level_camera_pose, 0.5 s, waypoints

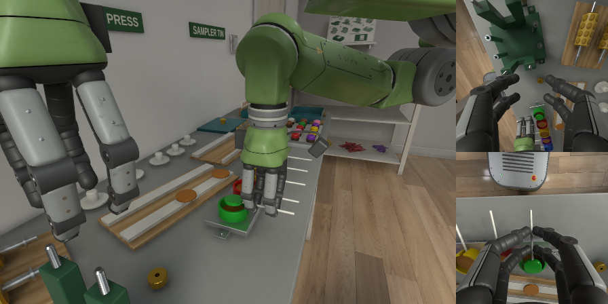R 58 251 351, 0 100 0, -42 0 -91, 1, tips 18 -9 146, 18 8 146, -18 8 147, -18 -8 147. L -123 100 160, 0 100 1, -77 0 64, 42, tips 18 29 146, 18 -29 147, -18 -29 146, -18 29 146. Base. Camera 298, -1 39 92, 100 3 0
R514563338500600500458500409001t500500500i500500500m500500500r500500500 L469525290500600501423500564042t500500500i500500500m500500500r500500500 B500500500

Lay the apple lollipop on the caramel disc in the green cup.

R514565338500600501457501410000t500503499i500497499m500494498r500506497 L469525290500600501423500564040t500499500
